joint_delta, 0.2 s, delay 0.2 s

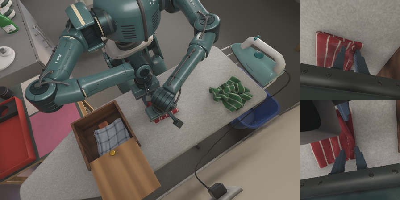R joints 98 41 -101 129 -98 82 -88, 363 -124 156, 16 0 -99, -7 -100 -1, 24. L joints 95 -12 -100 57 108 -88 -115, 445 -121 158, -15 2 -99, -4 -100 -2, 24. Torso joints 356. Base. Camera 660 -255 813, -40 19 -90, 52 85 -6

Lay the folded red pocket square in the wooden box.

R516498519490534515512508 L580604488593531467690503 B500500500
